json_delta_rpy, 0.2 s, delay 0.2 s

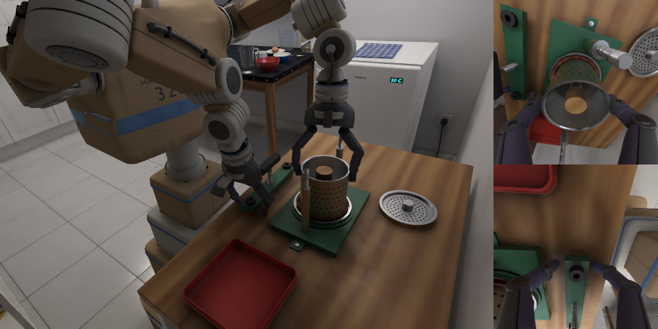R 325 -86 24, 0 17 -98, -100 1 0, 50, tips 0 -34 146, 0 33 146. L 459 -2 111, 6 -20 -98, 95 30 0, 89, tips 0 54 146, 0 -51 147. Base. Camera 640 -469 459, -53 65 -54, 80 59 -9

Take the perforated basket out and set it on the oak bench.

{"right": {"position": {"x": -0.4, "y": 0.0, "z": 0.8}, "grip": 0.40}, "left": {"position": {"x": -0.7, "y": 0.0, "z": 40.5}, "grip": 0.59}}
